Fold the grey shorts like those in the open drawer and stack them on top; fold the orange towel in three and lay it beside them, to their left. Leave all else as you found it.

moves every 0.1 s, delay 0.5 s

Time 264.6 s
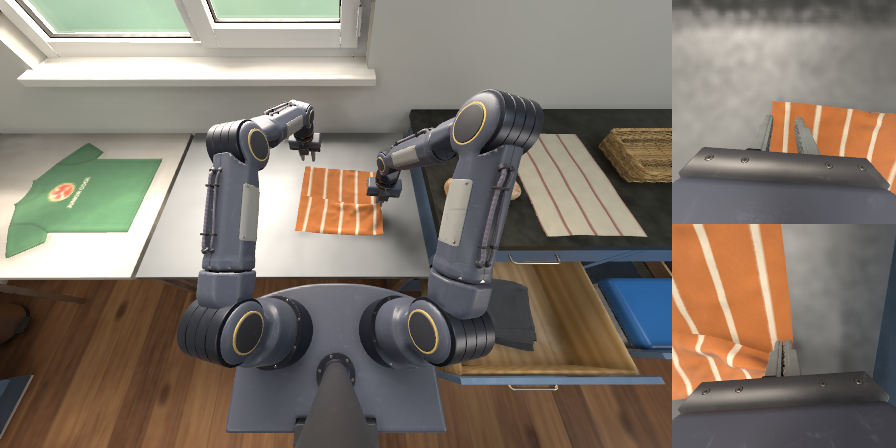C562 R542677366500600500600500492002e562557322 L474668414499599517600502492031e455579335 E500562

R499501481
R499502482
R500501488
hold
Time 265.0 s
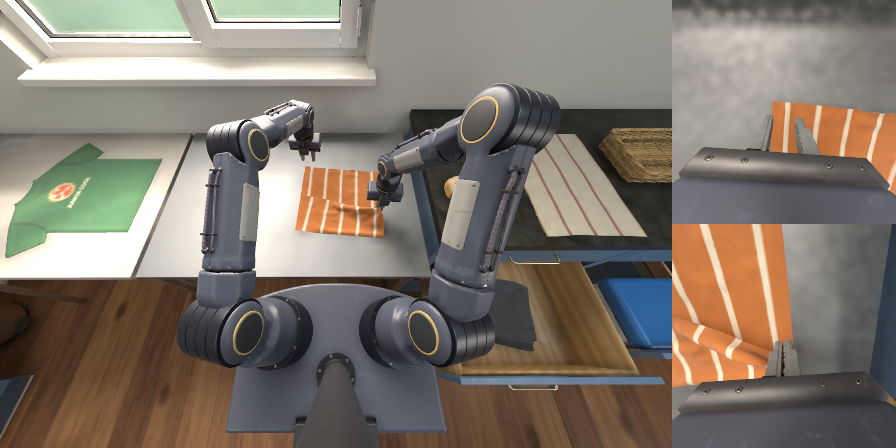C562 R542675359500600500600500492002e562553318 L474668414499599517600502492031e455579335 E500562

hold
hold
R500504500500500500518
R500509502500500500538
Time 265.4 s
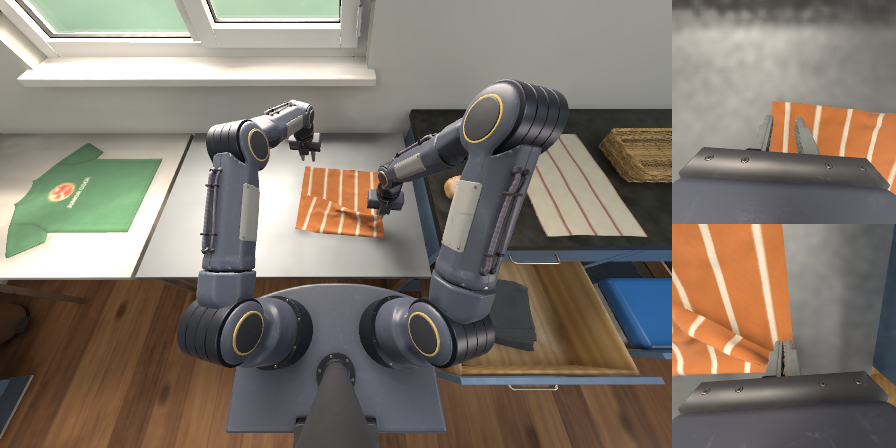C562 R542676351500600500600500492002e561550316 L474668414499599517600502492031e455579335 E500562

R500510502
R500509502
R500505501
hold
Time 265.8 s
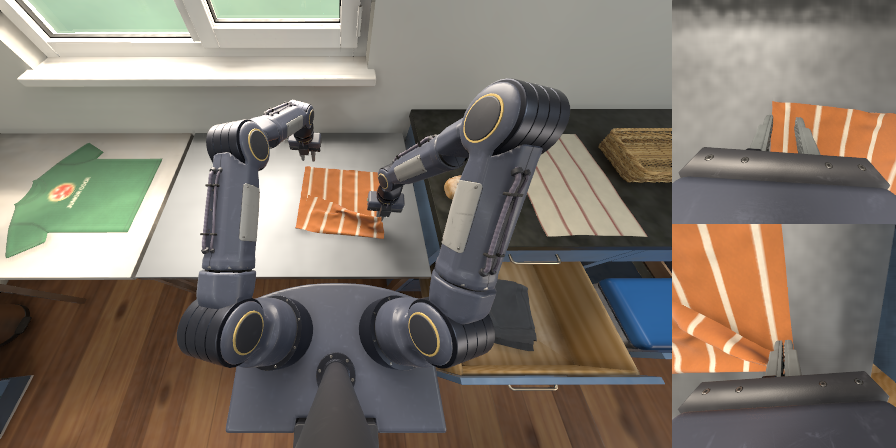C562 R542677351500600500600500492002e561550316 L474668414499599517600502492031e455579335 E500562

hold
hold
R499500499
hold
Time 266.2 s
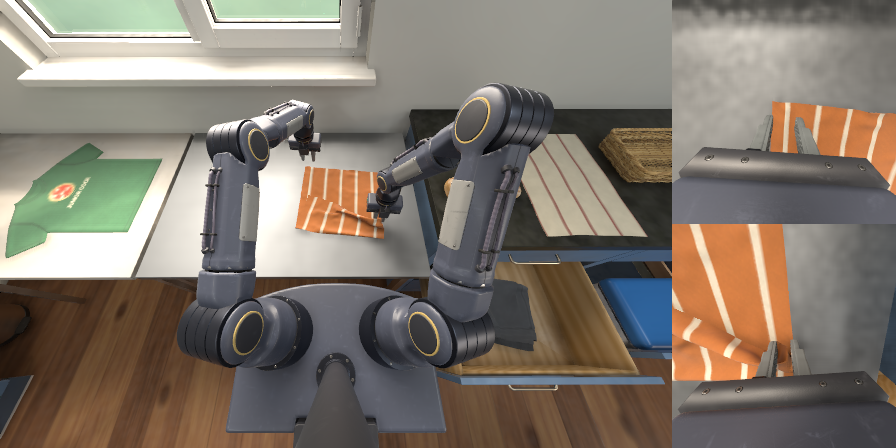C562 R542681352500600500600500492026e560553319 L474668414499599517600502492031e455579335 E500562

hold
R500499499
hold
R500492502501500500500 L500499499500500500503
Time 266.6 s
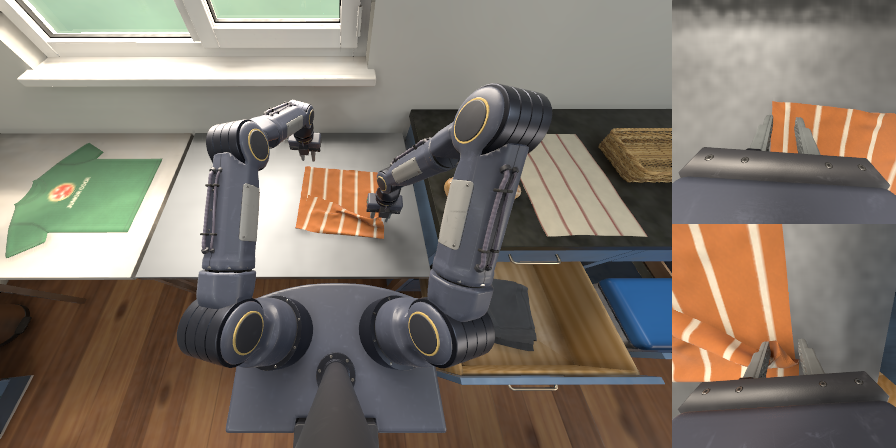C562 R542681352500600500600500492040e560553319 L474668414499599517600502492031e455579335 E500562

R500480507 L501500499
R500473513502500500500 L501501499500501500506
R500473517 L501501499
R500479519501500500500 L500501499500501500503
R500485523502500500500 L500501499
R499491528503500500500 L501502499
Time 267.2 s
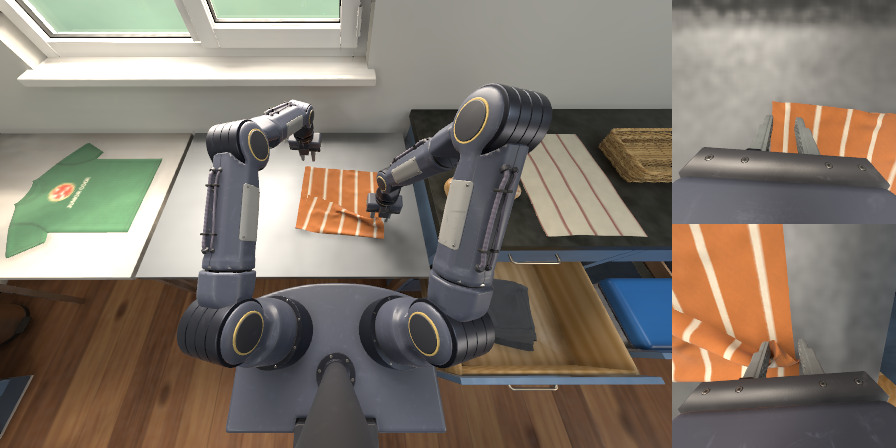C562 R542680352500600500600500492040e560553319 L474668414499599517600502492031e455579335 E500562

R498496533503500500500e501513512 L501502499
R498499540504501500500 L501503499
R497499546505501500500 L500503499
R496499547505501500500 L500503499
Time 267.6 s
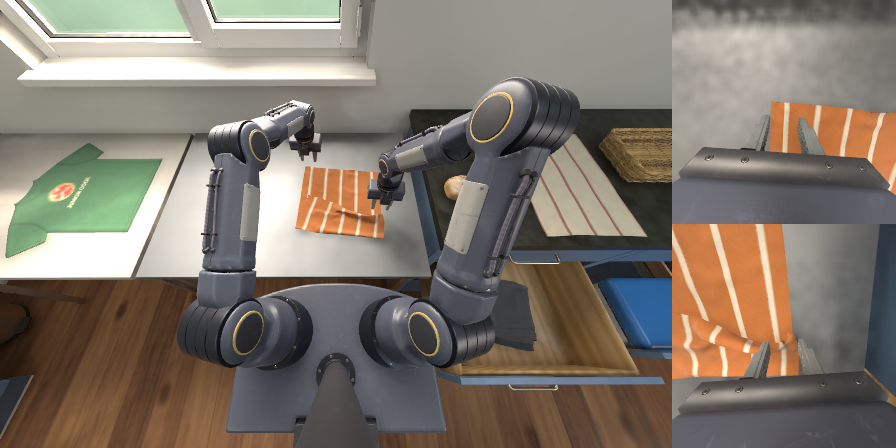C562 R542670358500600502600500492040e563549315 L475669414500599517600502491040e455579335 E500562

R496499543505501500500 L500503498
R497501537505501500500 L501503498
R498502532504500500500 L501503499
R498506527 L501503499
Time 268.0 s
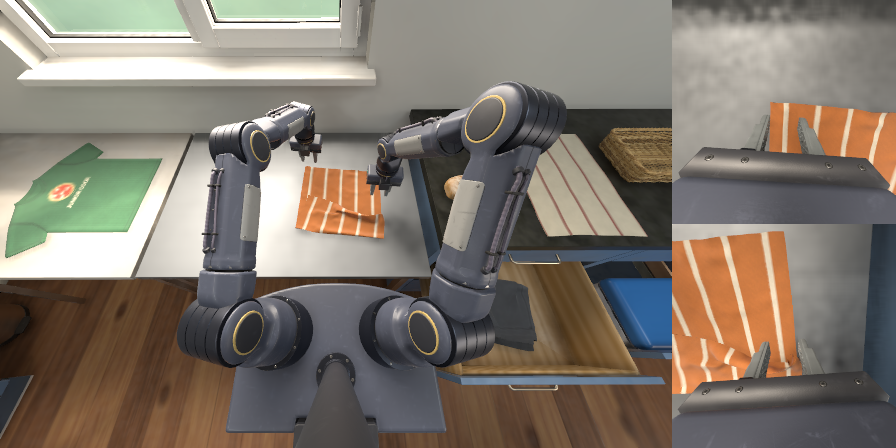C562 R541667371500600506600501492040e563553319 L475670414500599517600502491040e455580335 E500562

R498509523502500500500 L500503499
R498512519503500500500 L500503498
R498514516 L500503498
R498512512 L501502499
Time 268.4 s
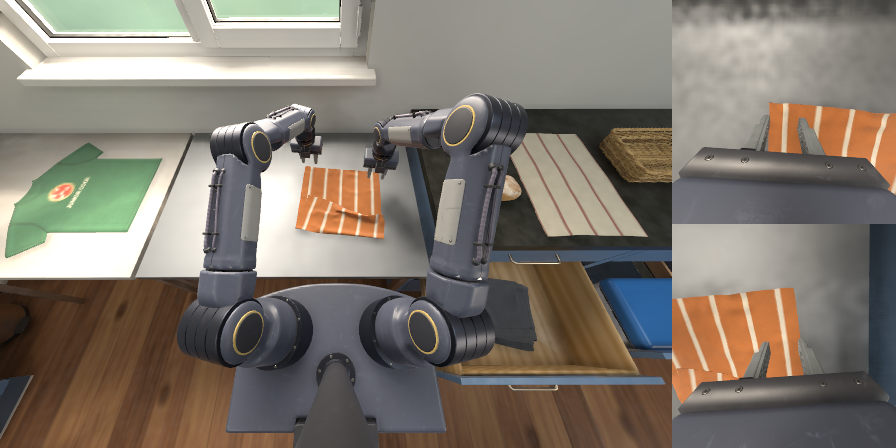C562 R540667393500599513600501490040e560561326 L475672414500599517600502491040e456581335 E500562

R499506505501500500500
L500499499
hold
hold
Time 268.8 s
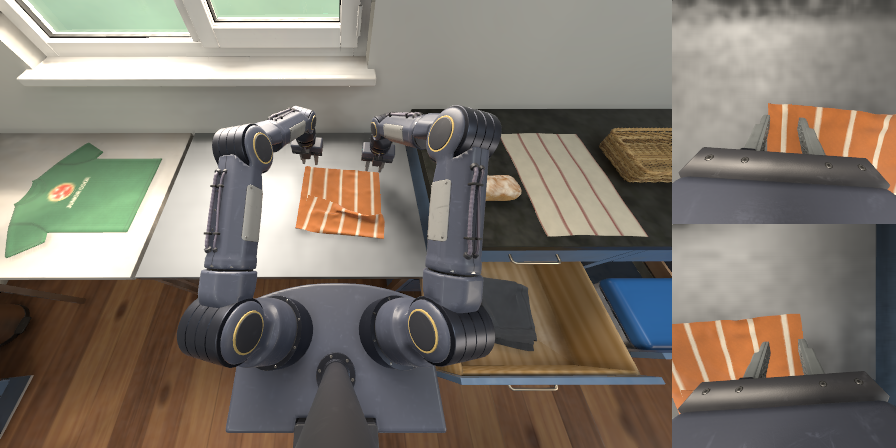C562 R539671403500599516600502490040e558570331 L476674414500599517600502491040e456582335 E500562

R501508504499500500500 L501509501
R502517508 L502518502499500500500
R502519507498500500500 L502519502497500500500
R501515504498500500500 L502515501
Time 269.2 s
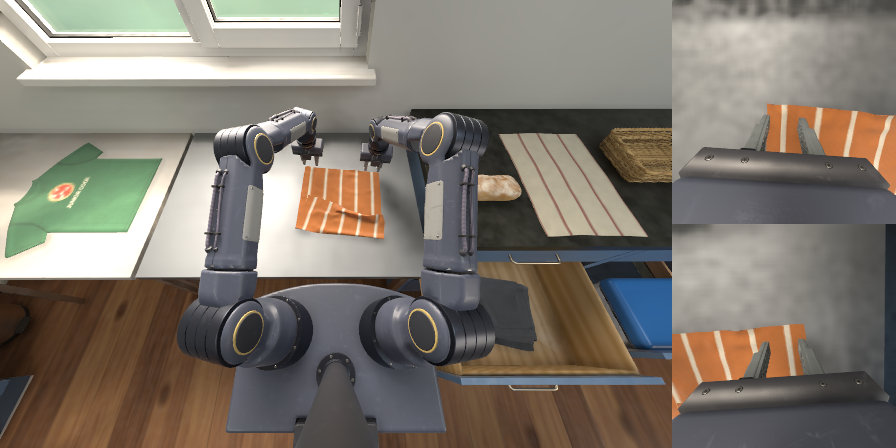C562 R538675407500599517600502491040e557574333 L476674414500599517600502491040e456582336 E500562

R500511501 L501511500499500500500
R500509499 L500509499
R500506499 L500506499
R500505499 L500505498
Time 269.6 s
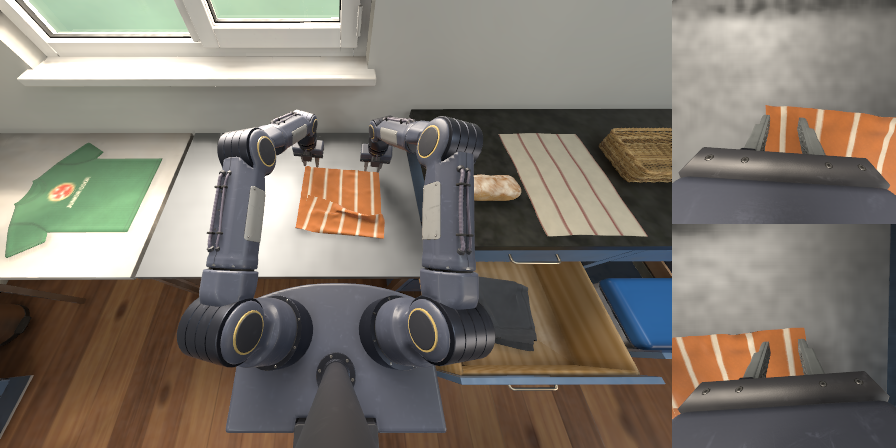C562 R539678409500599516600501491040e556578335 L476678415500599516600502491040e457586337 E500562

L500502499
hold
hold
R498501499500500500494 L501501498500500500495
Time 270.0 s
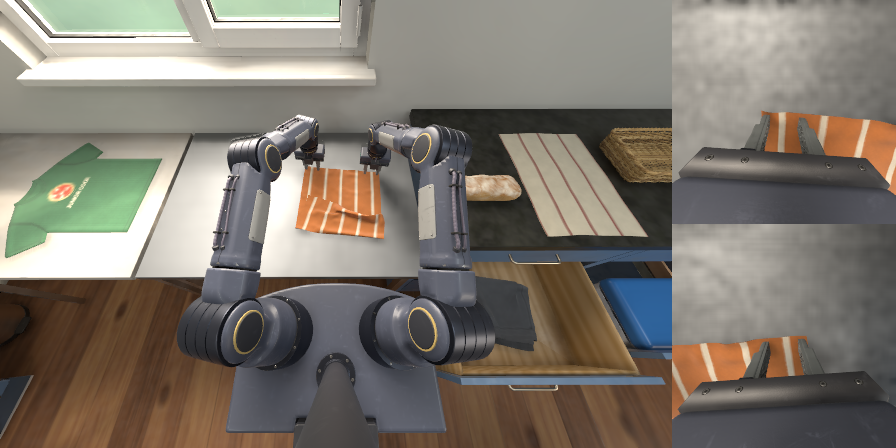C562 R539684410500599514600501490040e556584337 L477684415500599514600502491040e458592338 E500562

R496501499500500500490 L503501498500500500490
R495501499 L504501498
R496501499500500501490 L505500498500500501490
R496501499500500501490 L504500498
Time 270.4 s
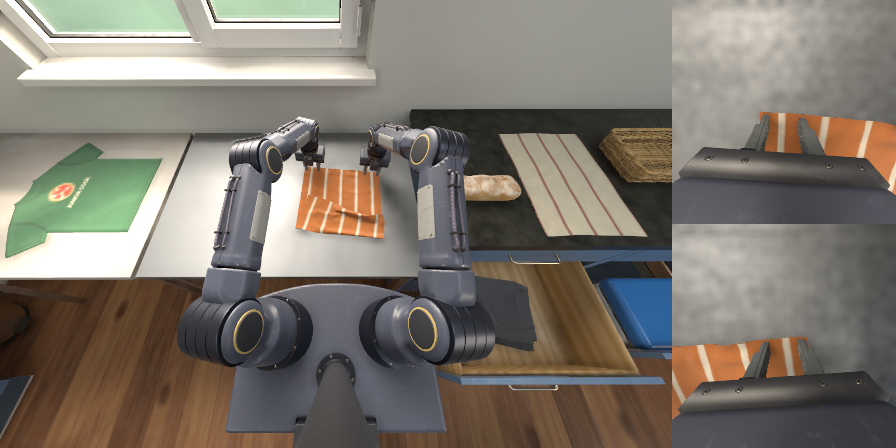C562 R539685410500599514600501490040e556585337 L477685416500599514600502491040e458593339 E500562

R496501499500500500490 L503501499500500500490
R496501499 L503501499
R496501499500500500490 L503500498500500500496
R497501498500500501496 L503500498
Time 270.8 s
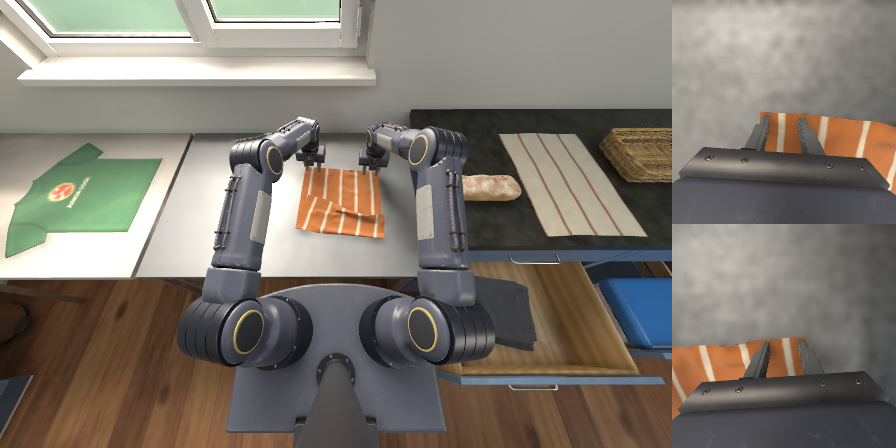C562 R538685410501599514600501490037e555585337 L478685416500599514600501491039e459593339 E500562

R497501498500500501490 L502500498500500500495
R497501498 L502500498
R497501499500500500497 L502501498500500500497
L502501499
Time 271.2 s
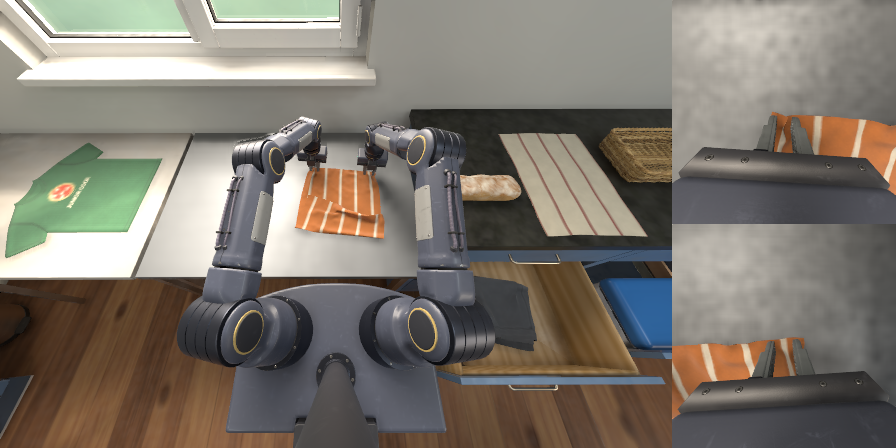C562 R537685411501599514600501491020e554585338 L479685416500599514600502491019e460594339 E500562

R498501499500500500503
hold
R499501498
R499501498500500500495
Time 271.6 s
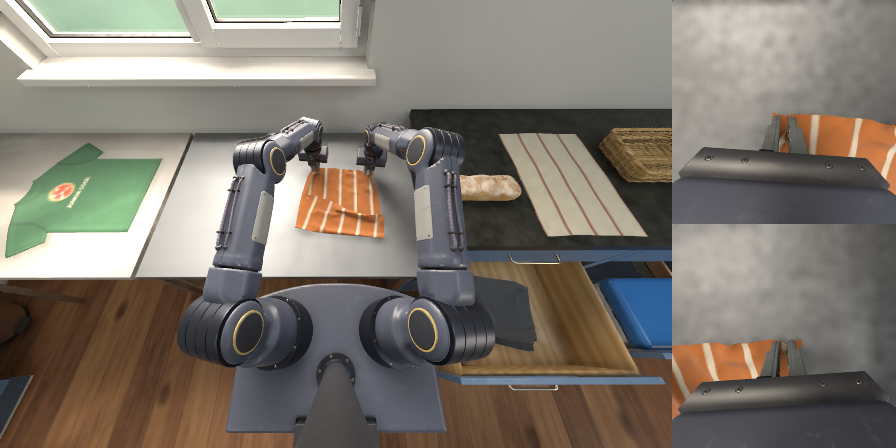C562 R536685410500599514600501490010e554585338 L480685415499599514600502491011e460594339 E500562

hold
L501501498
hold
hold
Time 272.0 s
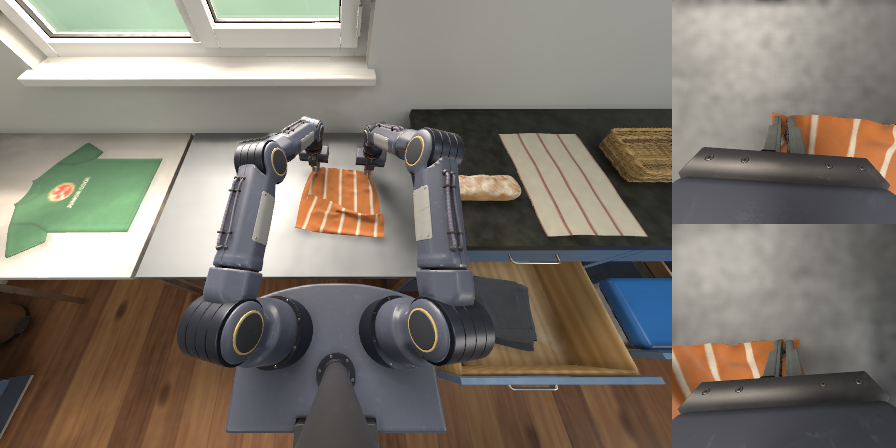C562 R535685411500599514600501490006e553586338 L481685415499599514600502491007e461594339 E500562

hold
hold
hold
hold
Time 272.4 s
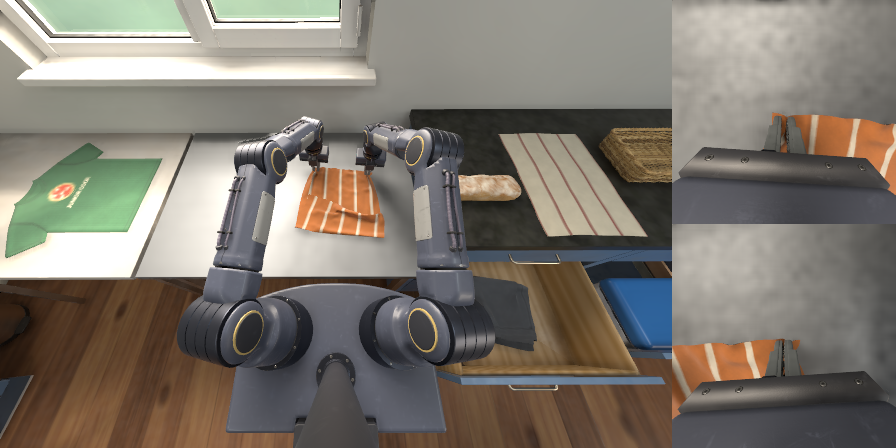C562 R535685411500599515600501490002e553585338 L481685415499599514600502491007e461594339 E500562

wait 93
R500493497501500500500 L500493497502500500500
R500485495503500500500 L499485495504500500500
R500478495505500500500 L499479495505500500495
R500479495505500500500 L499479495505500500500
R500479496505500500500 L500479496505500500500
R500481496504500500500 L500481496504500500500
R500487497 L500487497503500500500
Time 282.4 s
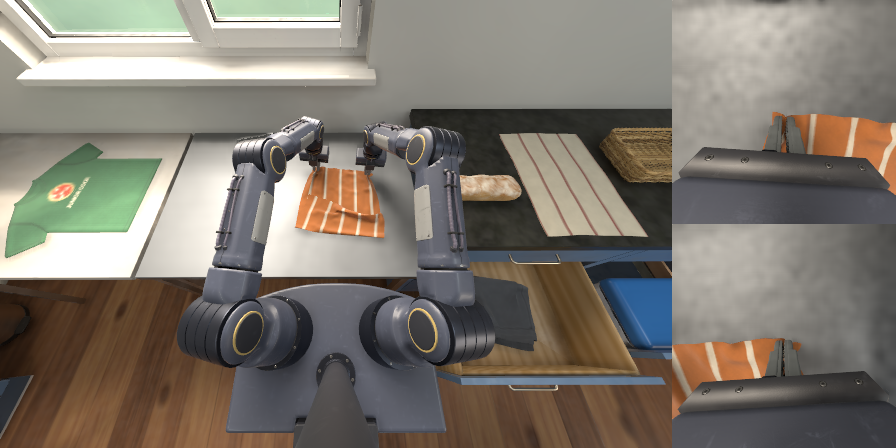C562 R535684410500599515600501490002e553584337 L481684415499599515600502491006e461592338 E500562

R500496498501500500500
hold
hold
hold
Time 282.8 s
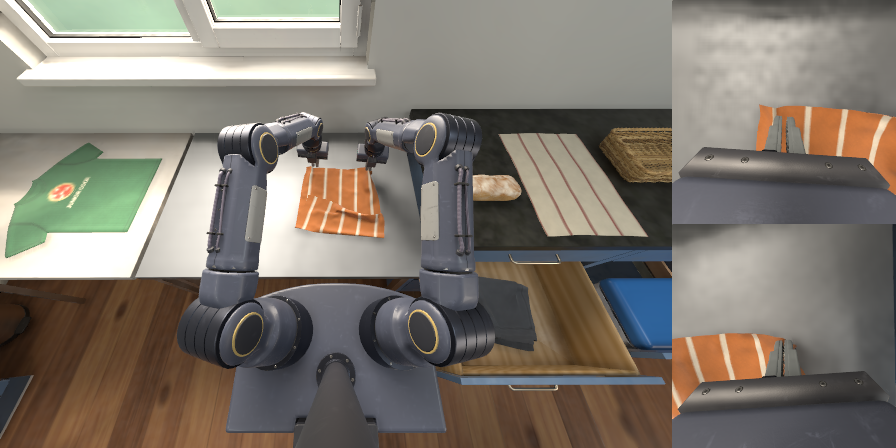C562 R535675408500597523600502491002e554574333 L481675413499597523600503491001e459580335 E500562

hold
L499503499498500500518
L499507500496500500537
L499509500495500500500
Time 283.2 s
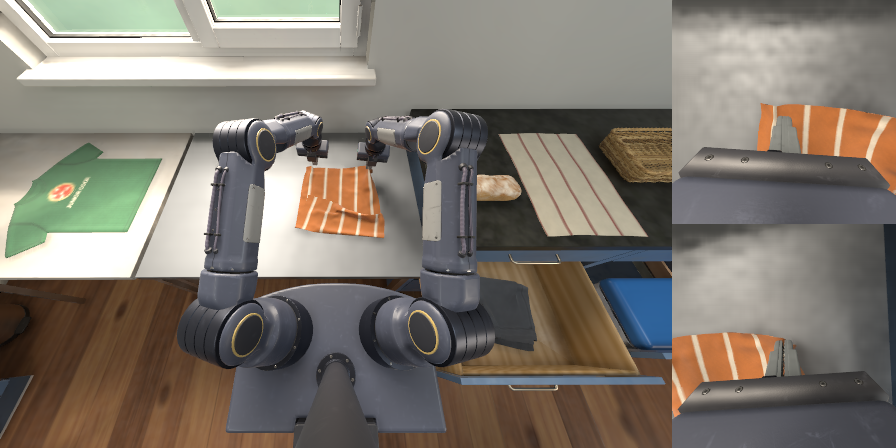C562 R535673408500597524600502491002e554571332 L481673413499597524600503491000e459577333 E500562

L499509499496500499540
L499509499496500499540
L499509500496500500540
L500509499497500500530
L500509499
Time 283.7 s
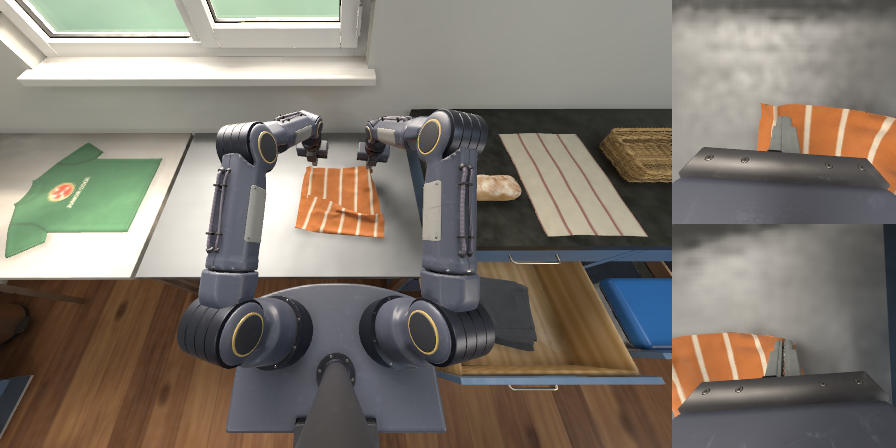C562 R535673408500597524600502491002e554571332 L480675413499598520600503491000e459580335 E500562

L500508500
L500508500
L500509499
L500508499
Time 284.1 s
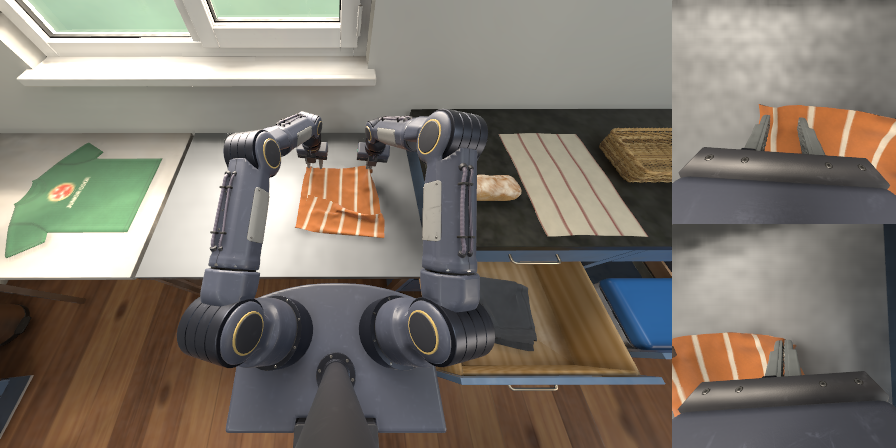C562 R535673408500597524600502491002e554571332 L480679413500599514600502491046e459586337 E500562

L499505499
hold
L500500499
hold
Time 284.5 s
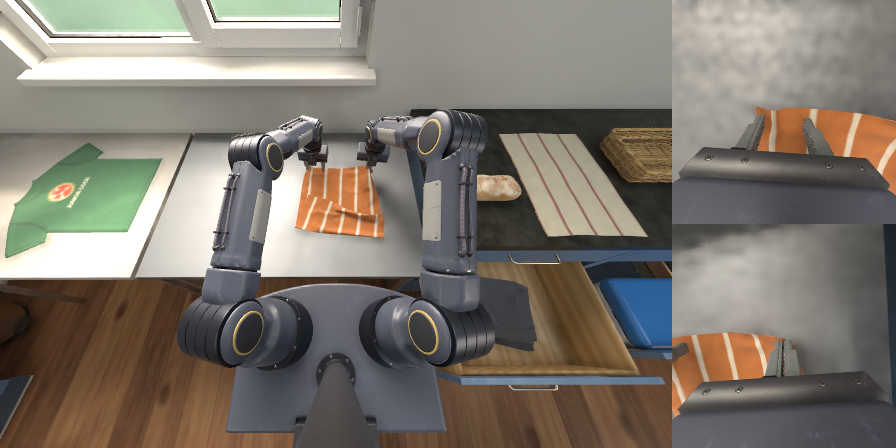C562 R535673408500597524600502491002e554571332 L480683414500599514600501491055e460590338 E500562

hold
L501500498500501500490
L502500498500501500490
L503500499500500500490
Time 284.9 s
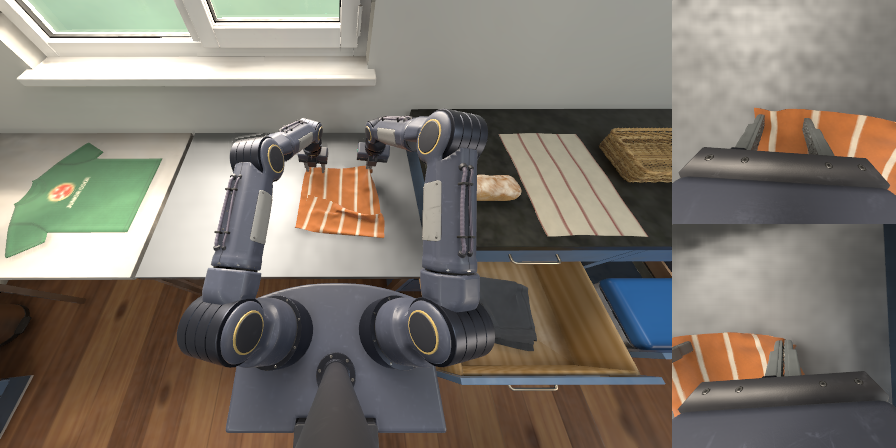C562 R535673408500597524600502491002e554571332 L480685414500599514600501491055e460591338 E500562

L503499499500499500490
L503499498500500500490
L503500498500500500490
L503499499500500500490
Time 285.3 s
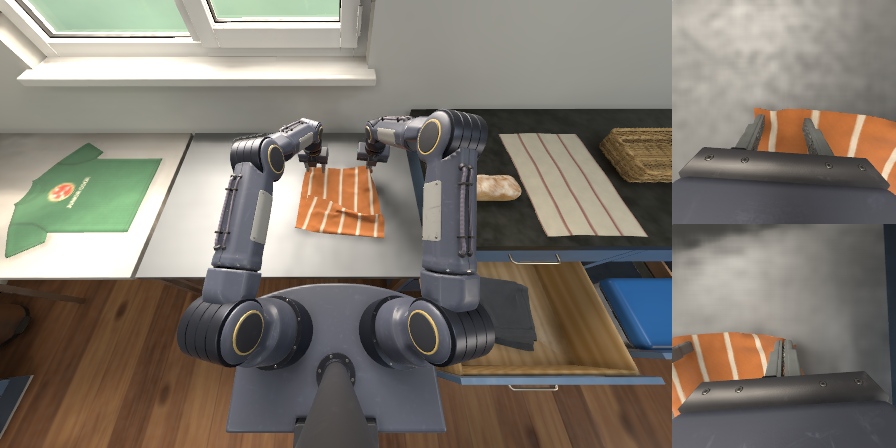C562 R535673408500597524600502491002e554571332 L481685414500599514600501490052e460592338 E500562

L503499499500500500490
L503500499
L503499499501500500492
L503499498
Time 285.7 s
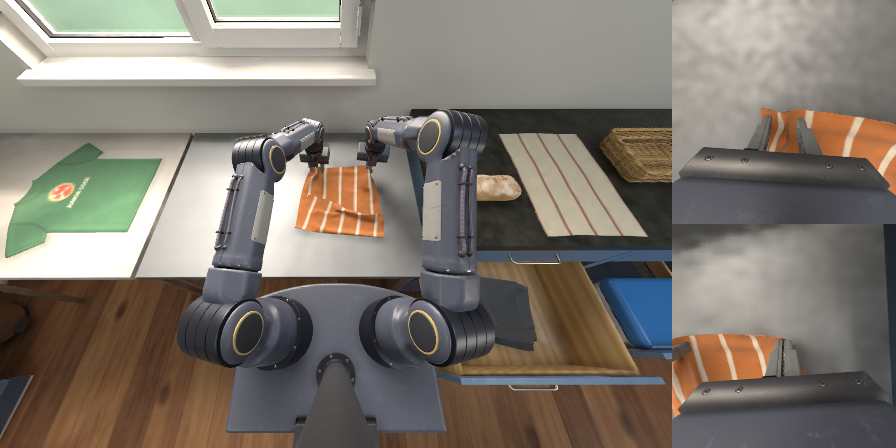C562 R535673408500597524600502491002e554571332 L482685414500599514600501490028e461592338 E500562

L503500498500500500495
L502500499
L502500498
L502500498
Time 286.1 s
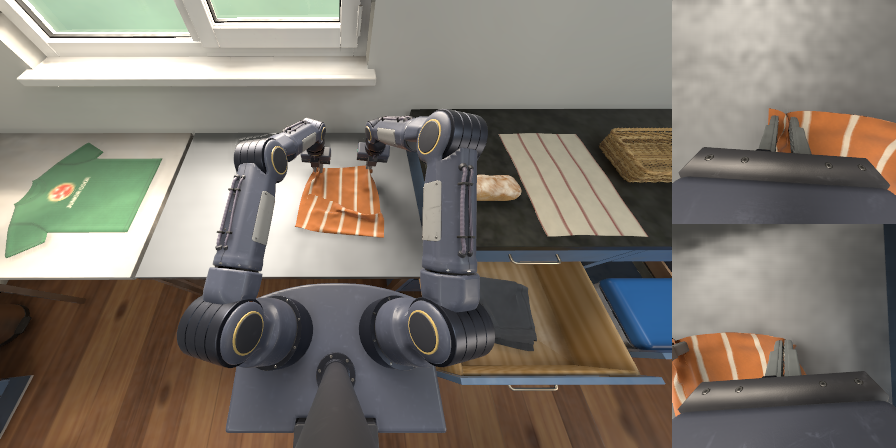C562 R535673408500597524600502491002e554571332 L483685414500599514600501490009e461592338 E500562

hold
hold
hold
R499496497 L499488496502500500500
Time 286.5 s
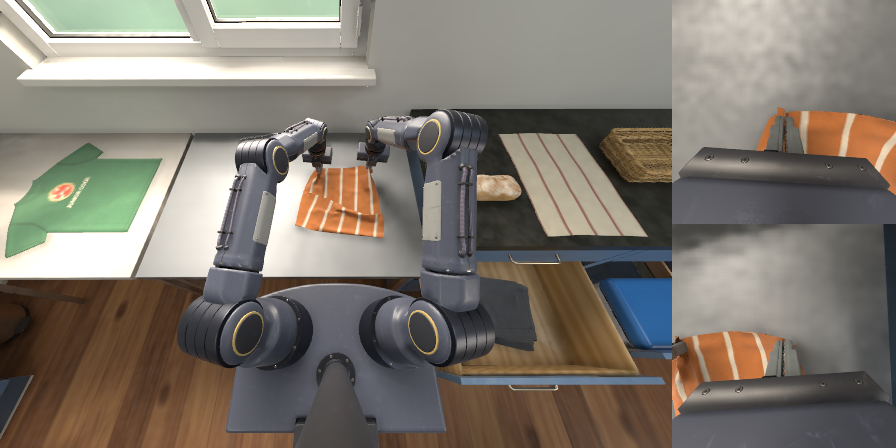C562 R535673408500597524600502491002e554571332 L484685414500599514600501490003e462592338 E500562

R499493496500499500500 L499476494504499500500
R499490496 L499468494505499500500
R498489496500499500500 L500469493504499500500
R498487496 L499469494504499500500
R498486495500499500500 L499470494505499500500
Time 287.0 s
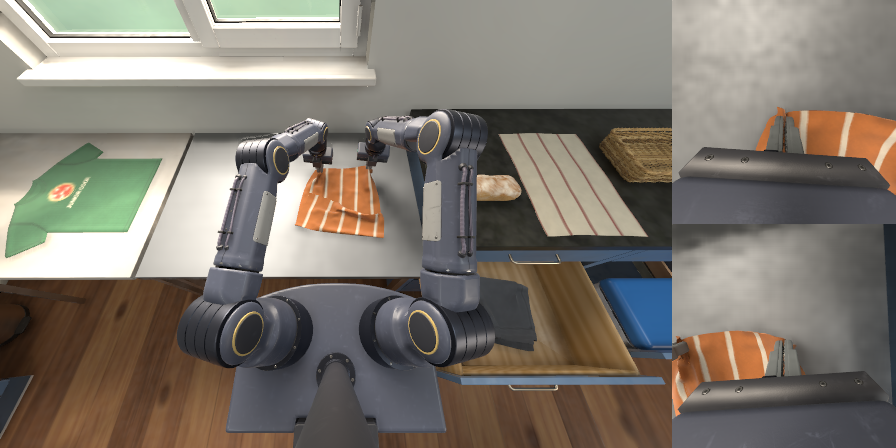C562 R535673408500597524600502491002e554571332 L485685413500599514600501490003e462592338 E500562

R499483496502499500500 L499471494505499500500
R499481496504499500500 L499472494504499500500
R498478496505499500500 L499472495504499500500
R497474496505499499500 L498471495505499500500
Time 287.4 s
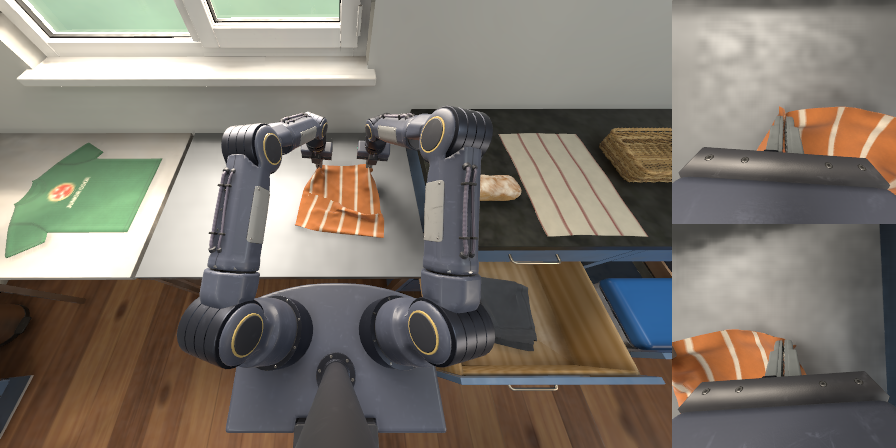C562 R535670407500597524600502492002e555568330 L485675411500598519600502491003e461579334 E500562

R498471496504499499500 L497472494505499500500
R498469497504499500500 L497472494505499499500
R499468497505500500500 L498472495504499500500
R498468496505499500500 L498472495504499500500
